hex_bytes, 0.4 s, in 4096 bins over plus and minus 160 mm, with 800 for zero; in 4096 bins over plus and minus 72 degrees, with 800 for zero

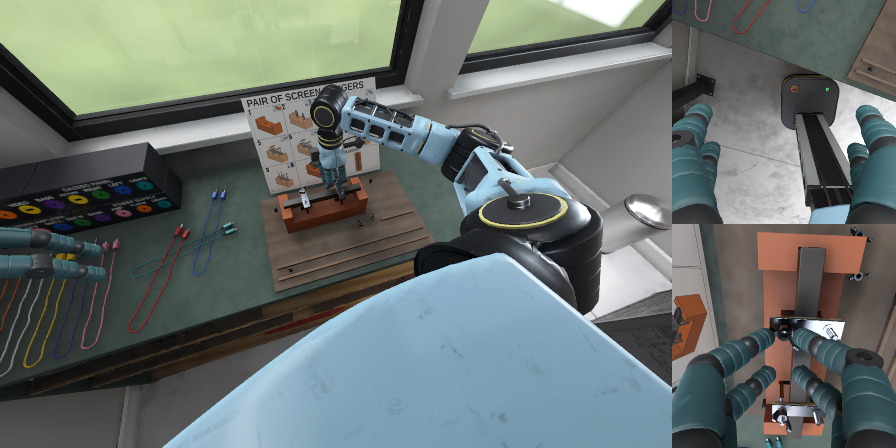R -12 495 455, 0 100 0, 34 0 -94, 14, tips 19 -15 131, 19 15 131, -19 15 131, -19 -15 131. L -342 250 62, 0 100 0, 81 0 59, 112, tips 19 66 131, 19 -66 131, -19 -66 131, -19 66 131. Base. Head -36 58. Camera 629, 0 85 52, 100 0 0

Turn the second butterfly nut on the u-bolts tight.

8567467F5802802D5CE0F800800800800800800800800800800800800800800800800800800000800800800800800800800800800800800800800800800800800
